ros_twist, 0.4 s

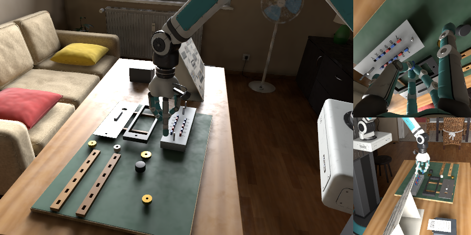R 615 -75 108, 0 1 -100, 98 18 0, 3, tips 0 -9 146, 95 -31 143, 6 8 147, -7 8 147, -90 -29 145. Base. Camera 300 638 591, 30 -79 -53, -92 -38 5

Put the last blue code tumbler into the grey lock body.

twist: {linear: {x: -0.069, y: -0.218, z: -0.003}, angular: {x: -0.01, y: -0.01, z: 0.01}}
gripper: {position: 0.000}
thumb: {thumb_x: 0.000, thumb_y: 0.000, thumb_z: 0.000}
index: {index_x: 0.000, index_y: 0.000, index_z: 0.000}
middle: {middle_x: 0.000, middle_y: 0.000, middle_z: 0.000}
ring: {ring_x: 0.002, ring_y: 0.003, ring_z: 0.002}
little: {little_x: 0.000, little_y: 0.000, little_z: 0.000}
cmd_vel: {linear: {x: 0.000, y: 0.000}, angular: {z: 0.000}}
